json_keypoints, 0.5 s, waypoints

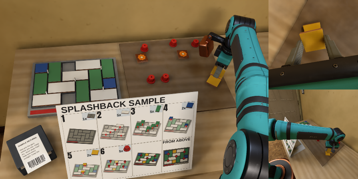R 643 -376 88, 0 0 -100, -64 77 1, 49. Base. Camera 111 231 884, 54 -24 -81, -32 -95 6
{"arm": {"points": [643.4, -376.3, 207.5, 665.4, -402.2, 87.3, 620.9, -349.3, 87.7]}, "base": [0.0, 0.0, 0.000]}

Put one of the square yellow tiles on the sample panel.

{"arm": {"points": [666.0, -174.8, 216.5, 692.2, -193.2, 97.1, 644.1, -157.2, 96.1]}, "base": [0.0, -0.1, 0.000]}
